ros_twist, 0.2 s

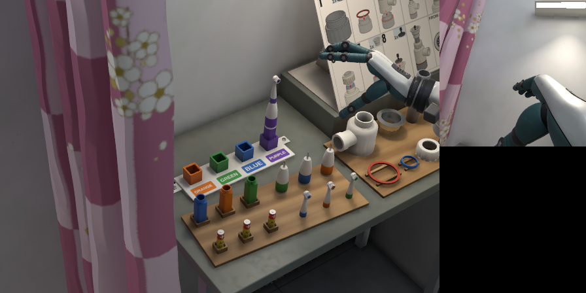R 577 -267 1113, 80 34 -49, 57 -22 79, 96, tips 15 -12 123, 21 106 124, 4 106 125, -13 107 122, -28 104 102. Base. Camera 169 803 1930, 39 -64 -66, -83 -55 4

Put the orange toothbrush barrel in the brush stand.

twist: {linear: {x: -0.091, y: 0.177, z: -0.103}, angular: {x: -1.43, y: 0.16, z: 0.73}}
gripper: {position: 0.096}
thumb: {thumb_x: 0.000, thumb_y: 0.000, thumb_z: 0.000}
index: {index_x: 0.000, index_y: 0.000, index_z: 0.000}
middle: {middle_x: 0.000, middle_y: 0.000, middle_z: 0.000}
ring: {ring_x: 0.000, ring_y: 0.000, ring_z: 0.000}
little: {little_x: 0.000, little_y: 0.000, little_z: 0.000}
cmd_vel: {linear: {x: 0.000, y: 0.000}, angular: {z: 0.00}}
